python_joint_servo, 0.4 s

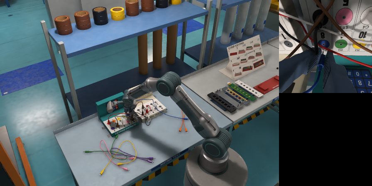R joints -18 46 88 -33 27 67, 726 154 76, 43 -13 -90, 37 93 4, 11. Torso joints 204. Base. Camera -483 817 1347, 65 -42 -63, -57 -82 -3
arm.servo_j([-0.307, 0.803, 1.539, -0.583, 0.478, 1.173])
arm.gripper.move(0.011)
torso.move(0.204)
base.move(0.000, 0.000, 0.000)

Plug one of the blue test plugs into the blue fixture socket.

arm.servo_j([-0.315, 0.810, 1.540, -0.608, 0.493, 1.196])
arm.gripper.move(0.000)
